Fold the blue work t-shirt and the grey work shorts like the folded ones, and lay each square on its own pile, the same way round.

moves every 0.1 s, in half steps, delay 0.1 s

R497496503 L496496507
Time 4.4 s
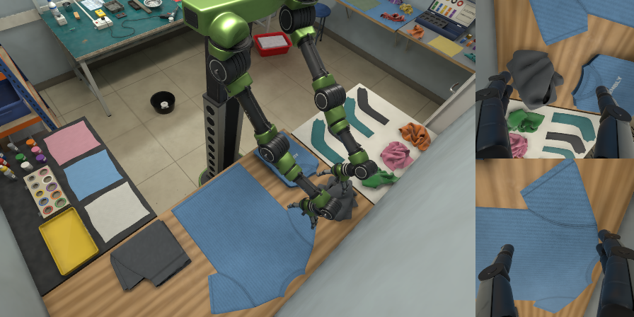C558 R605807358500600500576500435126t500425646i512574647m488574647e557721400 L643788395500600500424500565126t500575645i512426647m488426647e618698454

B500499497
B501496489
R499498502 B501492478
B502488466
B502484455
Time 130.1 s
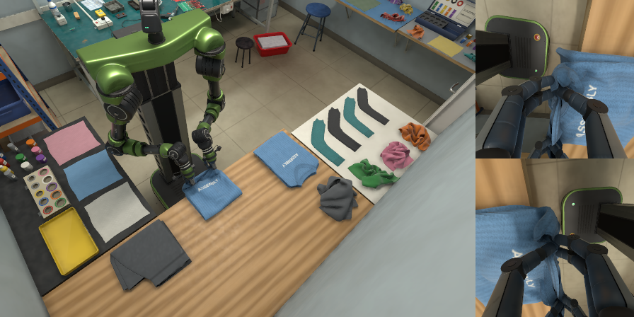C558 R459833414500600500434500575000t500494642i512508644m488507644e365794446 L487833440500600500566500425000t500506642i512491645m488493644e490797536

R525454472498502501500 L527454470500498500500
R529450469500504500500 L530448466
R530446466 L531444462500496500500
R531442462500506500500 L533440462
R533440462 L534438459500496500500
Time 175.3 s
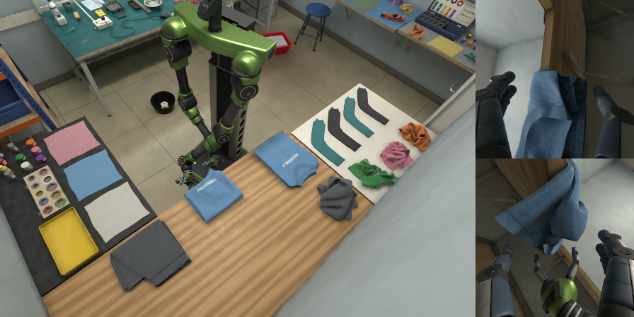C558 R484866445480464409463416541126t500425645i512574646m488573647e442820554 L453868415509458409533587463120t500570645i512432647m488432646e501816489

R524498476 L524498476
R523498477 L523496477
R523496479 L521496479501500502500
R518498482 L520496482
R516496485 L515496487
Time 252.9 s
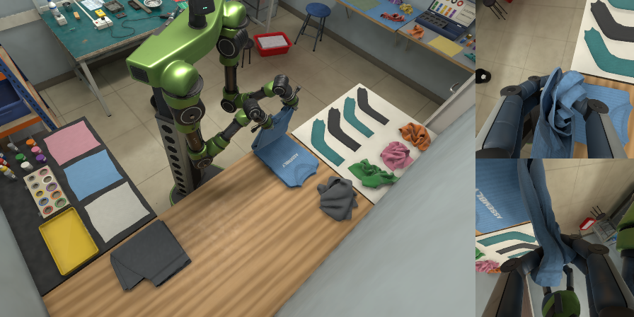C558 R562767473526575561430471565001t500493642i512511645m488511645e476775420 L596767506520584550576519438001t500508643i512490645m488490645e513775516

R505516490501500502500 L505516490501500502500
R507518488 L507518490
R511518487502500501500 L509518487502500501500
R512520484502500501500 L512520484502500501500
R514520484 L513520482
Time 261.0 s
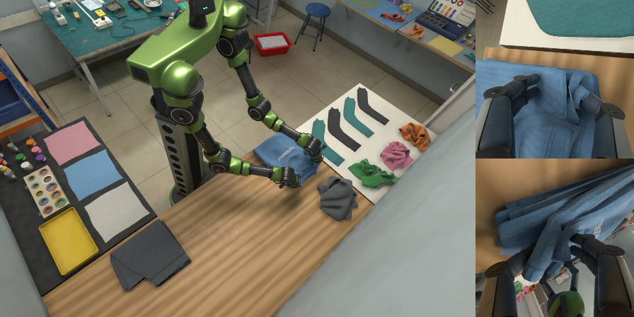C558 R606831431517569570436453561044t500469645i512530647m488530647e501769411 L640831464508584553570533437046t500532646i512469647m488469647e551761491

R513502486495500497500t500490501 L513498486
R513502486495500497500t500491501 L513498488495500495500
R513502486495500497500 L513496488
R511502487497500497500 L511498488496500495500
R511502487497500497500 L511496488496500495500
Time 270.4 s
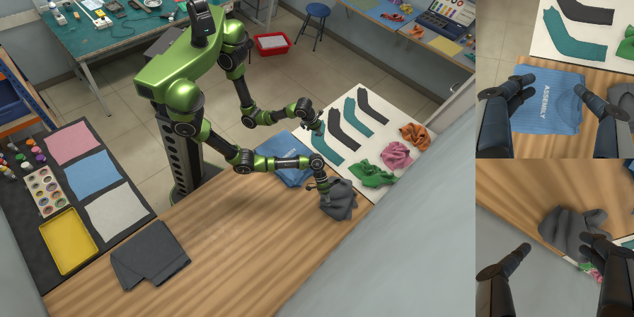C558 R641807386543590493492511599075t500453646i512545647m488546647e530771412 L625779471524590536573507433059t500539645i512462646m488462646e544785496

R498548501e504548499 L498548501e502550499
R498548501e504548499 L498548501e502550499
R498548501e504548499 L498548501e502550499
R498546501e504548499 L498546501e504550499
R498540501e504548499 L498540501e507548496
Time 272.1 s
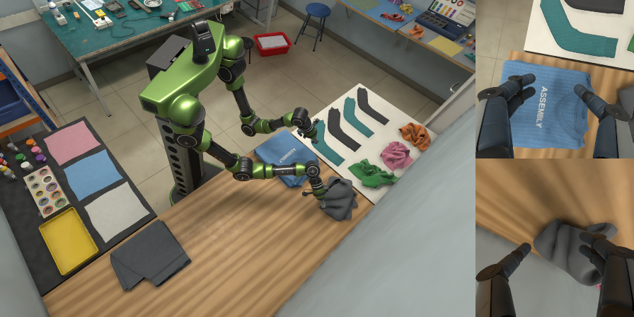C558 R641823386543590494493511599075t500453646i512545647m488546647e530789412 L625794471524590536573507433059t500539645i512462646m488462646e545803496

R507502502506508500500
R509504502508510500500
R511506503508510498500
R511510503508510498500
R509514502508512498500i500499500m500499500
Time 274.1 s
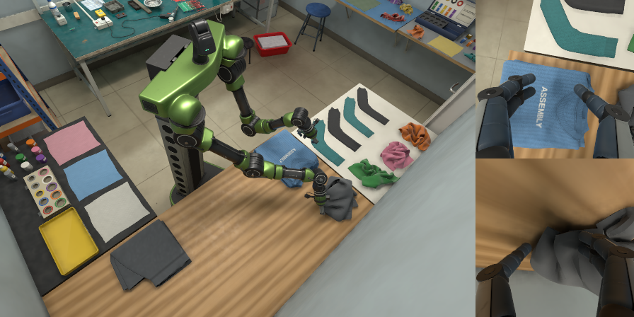C558 R650840387545589500518491598073t500454646i512545647m488545647e542776410 L625794471524590536573507433059t500539645i512462646m488462646e545803496

R500512500
hold
Rt500501500
hold
Rt500503500i500497500m500497500
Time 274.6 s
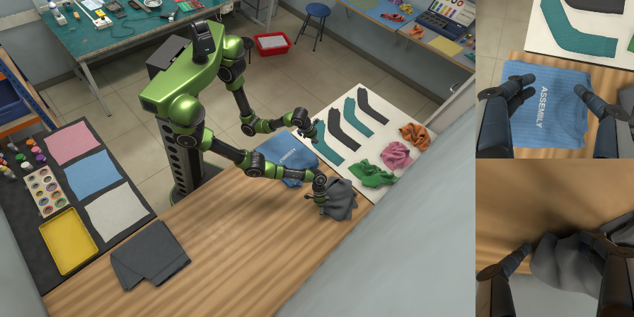C558 R650843387545589499518492598073t500455646i512545647m488545647e543774410 L625794471524590536573507433059t500539645i512462646m488462646e545803496

Rt500505500i500496500m500496500
Rt500512499i500491500m500491500
R496502501t500519497i500486498m500486498
Rt500515498i500488499m500488499
Rt500494501i500503500m500503500
Ri500508501m500508501
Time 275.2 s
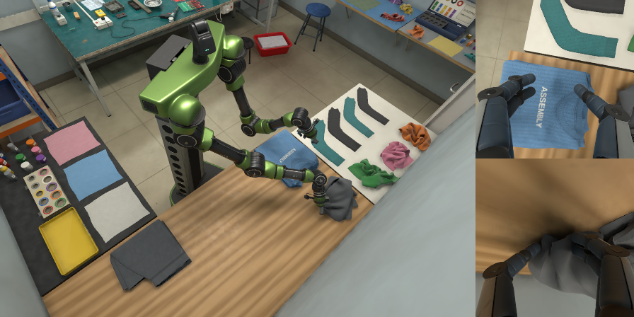C558 R650843387545589500518491598044t500471644i512532645m488532645e543775410 L625795471524590536573507433059t500539645i512462646m488462646e545803496

Ri500509501m500508501
Rt500493501i500504501m500503501
Ri500501500
Rt500499500i500496500m500497500
Rt500505499
R498502499t500510498i500493499m500493499
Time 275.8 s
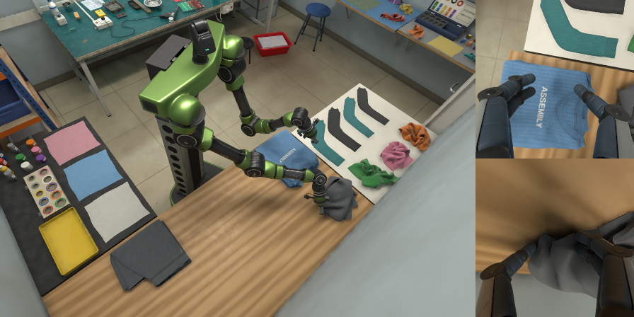C558 R650843387545589499518492598060t500462646i512539647m488539647e543775410 L625794472524590536573507433059t500539645i512462646m488462646e545803496

Rt500513498i500492499m500491499
Rt500509499m500493499
hold
Rt500501501i500497500m500497500
Rt500500501m500499500
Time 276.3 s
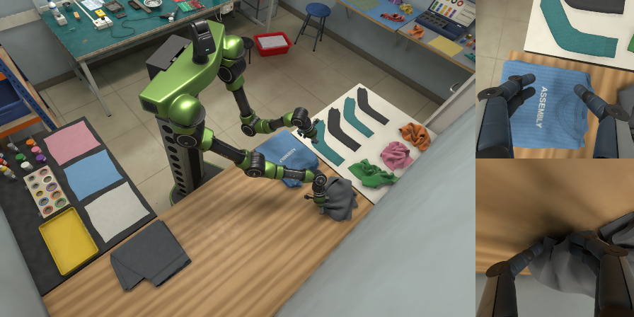C558 R650843387545589500518491598039t500474644i512531646m488529646e543774410 L625794471524590536573507433059t500539645i512462646m488462646e545803496

Rt500496501i500500501m500501500
Rt500493501i500502501m500504501
Rt500492501i500503501m500504501
Rt500492501i500503500
Rt500493501
Rt500494501
Rt500495501
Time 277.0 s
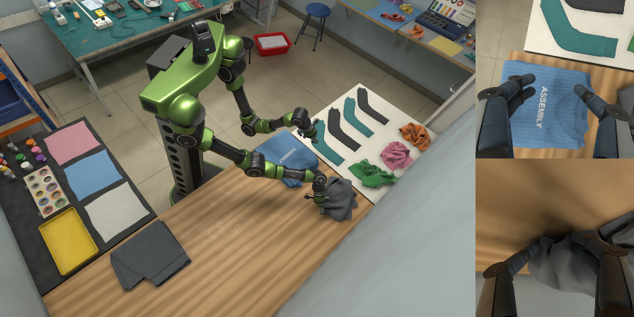C558 R650843387545589499518491598051t500466645i512534647m488533647e543774410 L625794471524590536573507433059t500539645i512462646m488462646e545803496

Rt500502500i500498500m500498500
Rt500508499i500494499m500494499
Rt500513497i500490498m500490498
Rt500513497i500490498m500490498
Rt500512497i500490498m500490498
Rt500506500i500494500m500494500
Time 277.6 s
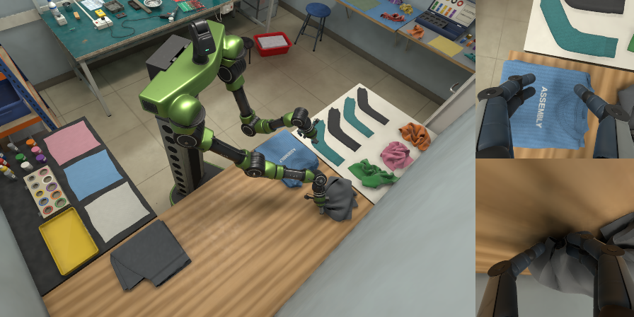C558 R650843387545589500518491598029t500478643i512525645m488524645e543774410 L625794471524590536573507433059t500539645i512462646m488462646e545803496

Rt500500502i500498501m500498501
R498498501t500496502m500501501
R498500501t500498501m500500501
Ri500499501
hold
Rt500499501i500500501
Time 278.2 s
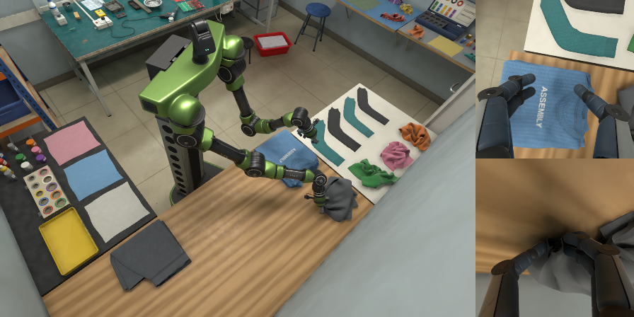C558 R650843387545589500518491598024t500479644i512521646m488520646e544774410 L625794471524590536573507433059t500539645i512462646m488462646e545803496

Rt500503500i500498500m500498499
Rt500506498i500495499m500495498
Rt500512496i500491498m500491497
Rt500516493i500486496m500487496
Rt500512495
Rt500511496i500488497m500489497
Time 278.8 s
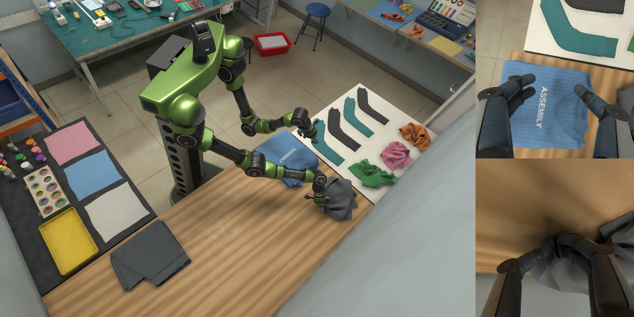C558 R651843387545589500518491598004t500492640i512513644m488511643e544774410 L625795471524590536573507433059t500539645i512462646m488462646e545803496

R496500501t500508498i500491498m500491498
Rt500511495i500489496m500489496
Rt500513494i500488495m500488495
Rt500514493i500488495m500487495
hold
Ri500487495
hold
hold
R498502499
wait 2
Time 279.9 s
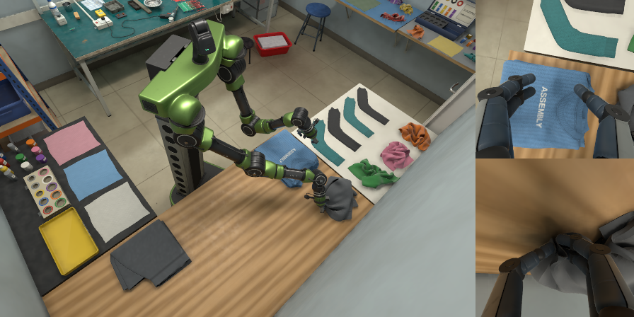C558 R651843388545589500518491598001t500492641i512511644m488510644e544774410 L625794471524590536573507433059t500539645i512462646m488462646e545803496

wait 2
R496500499 L498498499
R496494499e504488499 L498492499e502492499
R496484499e504478501 L498482499e502482499
R496472501t500514493e506464500 L498470501e500470500
R498458501t500509496i500492497m500491496e506452500 L498458501e501460502
R496448501t500504500i500497500m500495499e504446501 L496450501e502452499
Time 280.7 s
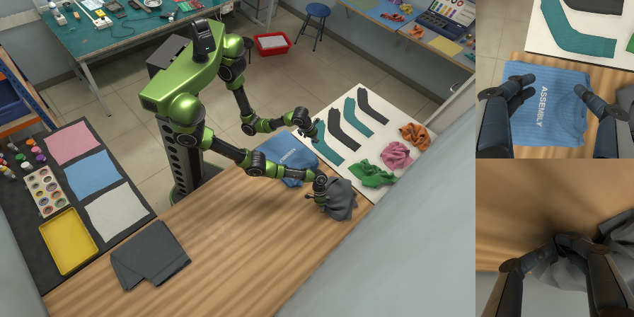C558 R651841387545589500518491598001t500492641i512510644m488510644e544772410 L625792471524590536573507433059t500539645i512462646m488462646e545800495

R496438501t500503500m500496499e504444499 L496440501e506446498
R496434499e502444499 L498436501e507442496
R498434499t500505498i500495498m500494498e502442499 L498436501e508442498
R498438499e504442499 L498438501e506444498
R498444501e504442499 L498444501e502446499
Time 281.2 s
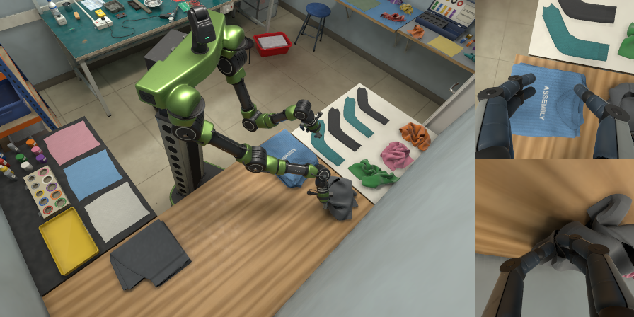C558 R651829387545589500518491598002t500491643i512511645m488511645e543761410 L625780471524590536573507433059t500539645i512462646m488462646e546789495

R496446501e504442499 L498446501e502448499
R496446501e504442499 L498446499e502448499
R496446501e504442499 L498448499e500448500
R496444499e504442499 L498446499e502446499
R496446499e506440498 L498448501e501448502
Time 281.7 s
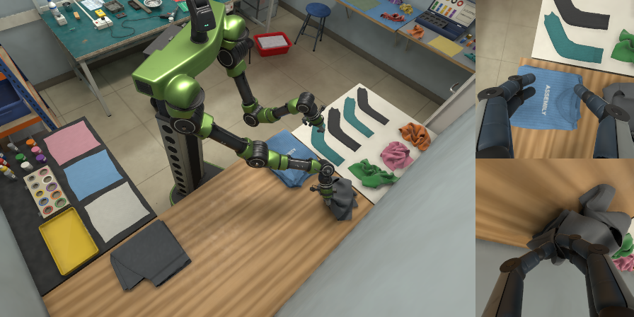C558 R651818388545589500518491598002t500491643i512510645m488511645e543750410 L625768471524590536573507433059t500539645i512462646m488462646e546778495

R496444499e506440498 L496444501e502446499
R496446501e506438498 L496446501e501446502
R496442501e506438498 L496444501e502446499
R496442501e506440498 L498444501e502444499
R496444499e506438498 L498446501e502446499
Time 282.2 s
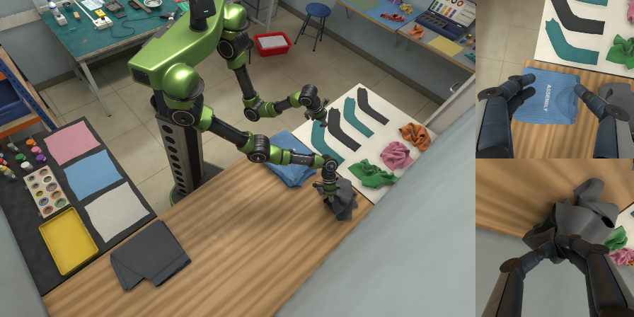C558 R651806388545589500518491598002t500491643i512510645m488511645e543739410 L625757471524590536573507433059t500539645i512462646m488462646e546766495

R496444499e506438498 L498446499e502446499
R496444499e506438498 L498446499e502446499
R498442501e506438498 L498444499e502446499
R496444501e506440498 L498446501e502446499
R496444501e506440498 L496444501e502446499
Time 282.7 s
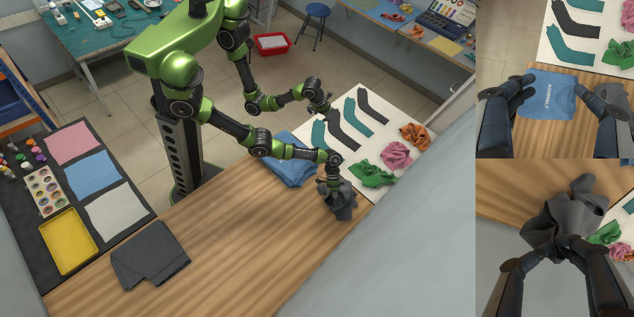C558 R651795387545589500518491598002t500491643i512510645m488511645e543727410 L625746471524590536573507433059t500539645i512462646m488462646e546755495

R496444499e506440498 L496446501e502446499
R496442499e506440498 L496444501e504446499
R496444499e506440498 L498446501e502446499
R496444501e506438498 L498446501e502446499
R496448501e506436500 L498448501e500446500
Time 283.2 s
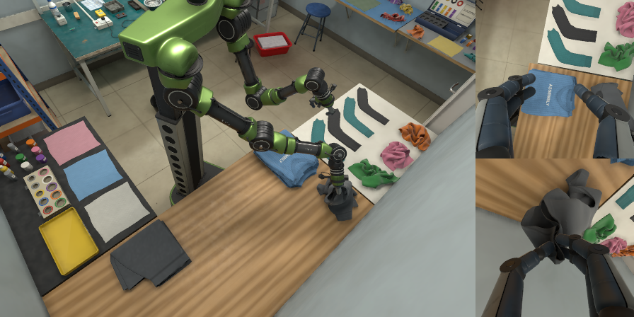C558 R651783387545589500518491598002t500491643i512510645m488511645e543716410 L625734471524590536573507433059t500539645i512462646m488462646e546743495

R496452501t500508497i500493498m500492497e508434500 L498454499e497448503
R496462499t500510496i500491497m500490496e510440499 L496462499e495456504
R496472499t500512494i500490496m500488495e508456498 L496474499e497468503
R496484499t500515492i500487494m500485494 L496484501
Rt500517491i500485493m500483493
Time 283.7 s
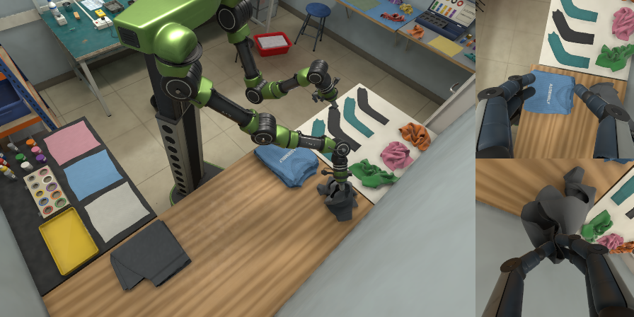C558 R651775388545589500518491598001t500492643i512510645m488510645e544704410 L625725471524590536573507433059t500539645i512462646m488462646e545733496

L498496501
hold
hold
hold
hold
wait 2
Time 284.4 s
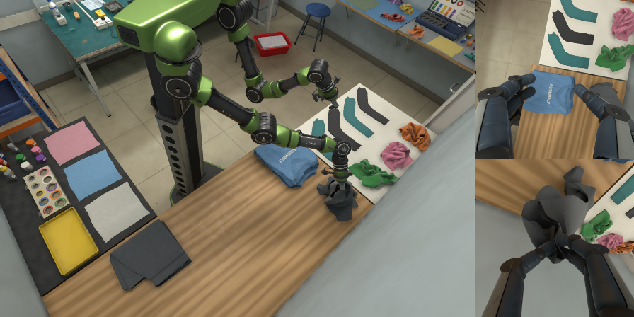C558 R651774387545589500518491598000t500492643i512510645m488510646e544704410 L625724471524590536573507433059t500539645i512462646m488462646e545733496

R496494501 L498500501
L499500502500502500500
R496490501499502498500 L497504505
R496488499 L496506507501504502500
R496484499499502496500 L497510511503506503500
R496480499499500496500 L498512513504508505500
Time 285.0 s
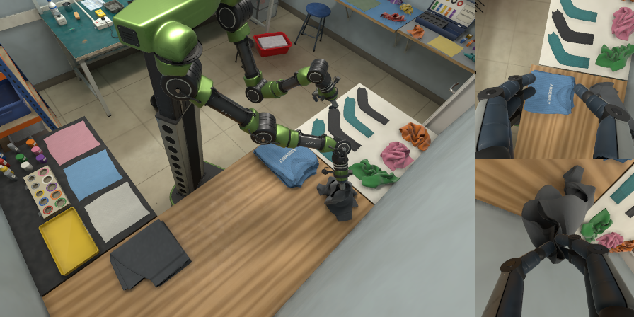C558 R651773388546589499519491598000t500492643i512510645m488510646e543705410 L625725472524590536573508432059t500539645i512462646m488462646e544733496

R494478500499500496500 L499518517504510507500
R494474500499500496500 L497520518504514507500t500501500i500499500m500499500
R496470501498500494500 L496524522506516507500
R496466501498500494500 L496526524507516509500
R496464501498502494500 L496530528507518509500
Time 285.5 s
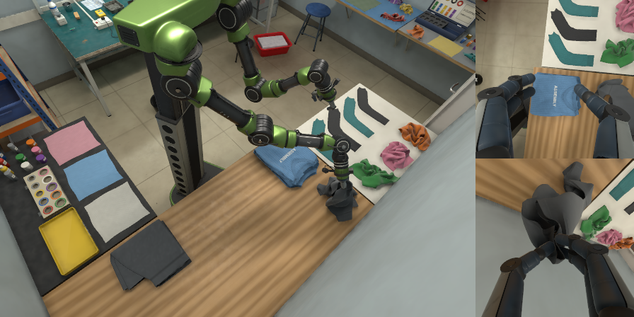C558 R651769387548588499519491598000t500492643i512510645m488509646e541708411 L625729475523590537566513426060t500540645i512462646m488462646e543734499

R496460499498502492500 L496534528505520511500t500501500i500499500m500499500
R496456499496502493500 L494538531505522511500
R494454500496502493500 L492540531503524512500t500501500i500498500
R496450501497502490500 L491542534503526512500
R496446501497502490500 L489544534503528512500t500501500m500498500
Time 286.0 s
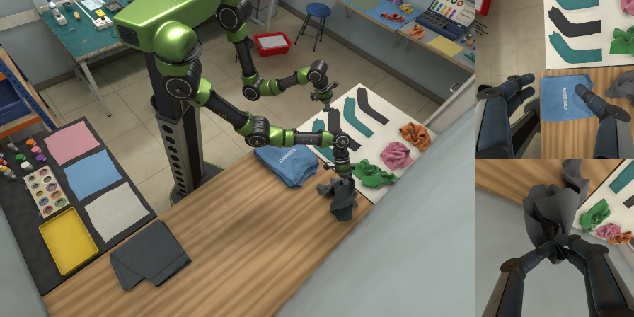C558 R650761387552585496519493598000t500492643i512510645m488509646e538711411 L625737482522590538553521418062t500540645i512461646m488461646e540736503

R496444501497502488500 L487546535501530512500
R496444499497502490500 L487546533499530511500t500501500i500499500
R496444499497502490500 L486544531499530511500
R496444499495500491500 L485544529496530509500t500501500
R496444499495500489500 L482544526496528509500
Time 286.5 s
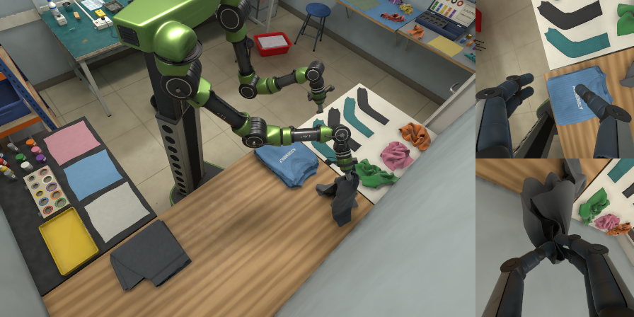C558 R650749387558581494520493598000t500492643i512510645m488509646e535714412 L623747489522592534532526409064t500541645i512460646m488460646e535738509

R496446499497502488500 L482542524494528508500t500501500i500499500m500499500
R496444499497502488500 L481540522493528506500t500501500
R494444500497502490500 L479540521491528505500t500501500i500498500
R494444500497502490500 L478538519488528503500t500501500
R494446500497502490500 L477538515488528503500t500501500m500498500
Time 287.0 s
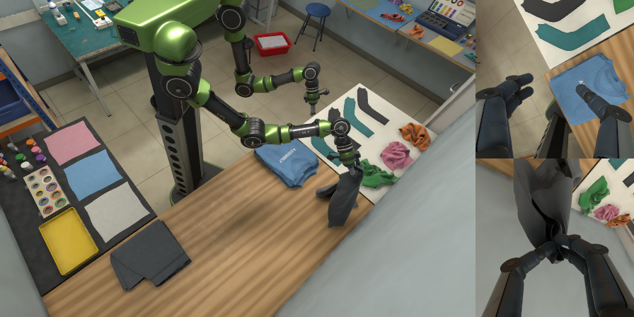C558 R650738387564576491521495598000t500492643i512510645m488509646e534715413 L620757494523594525511523403066t500542645i512459646m488459646e529740513

R496446499495502489500 L477534513486528502500t500501500
R495444497495502489500 L476534511486526502500t500501500
R495444497497502488500 L476530509485526500500t500501500
R493444498497502488500 L475530507485524498500t500501500i500499500
R494446500497502488500 L474526505482524497500t500501500
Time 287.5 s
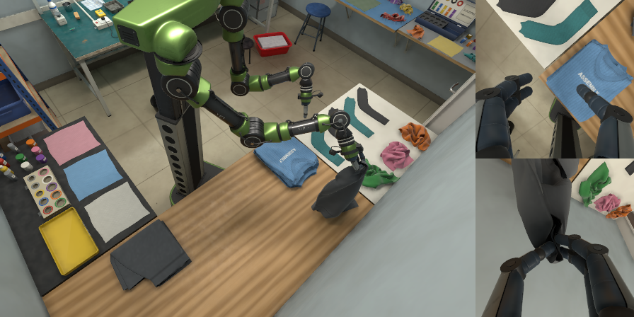C558 R650727387569571488522496598000t500492643i512510645m488509646e534716413 L615764497525596510490513401068t500543645i512458646m488457646e523741516

R494446500495502489500 L472524504480522495500t500501500i500498500m500499500
R494446500497502488500 L473520501479522493500t500501500
R492444500497502488500m500484492 L473518499479522493500t500501500m500498500
R491446498497502488500 L474516497479520491500t500501500
R491446498495502489500 L472514498478520490500t500501500
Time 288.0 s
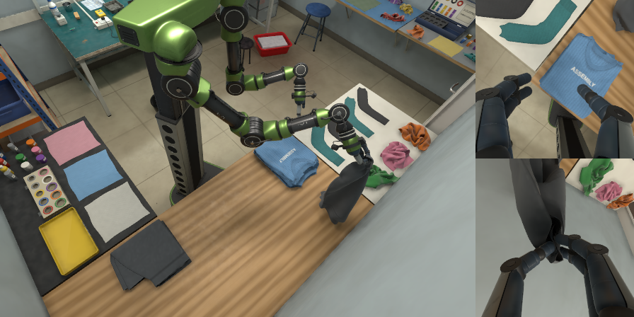C558 R649715387574565485523497597000t500492643i512510645m488509646e534716414 L610770497529595492474500404071t500545645i512456646m488457646e516742517

R491446498495502489500 L474510495478518488500
R492446500497502488500 L474506495475516486500t500501500i500499500
R490446501497502488500 L473502493475516486500
R489446499497502488500 L473500493475514484500t500501500i500498500m500499500
R489446499495502489500 L475496493475514484500t500501500
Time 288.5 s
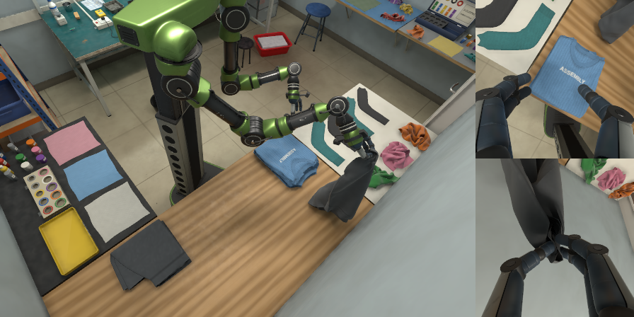C558 R648704387579559482524498597000t500492643i512509645m488509646e534715415 L605772496535589471461486409072t500546645i512456646m488456646e509742517

R491446498497502488500 L475494493474512482500t500501500
R489446499497502488500 L477490494474510480500t500501500
R489448497497502488500 L476488495475508478500t500501500m500498500
R489448497495502489500 L477484494475506478500t500501500
R489448499495502489500 L477480494474506476500t500501500i500499500
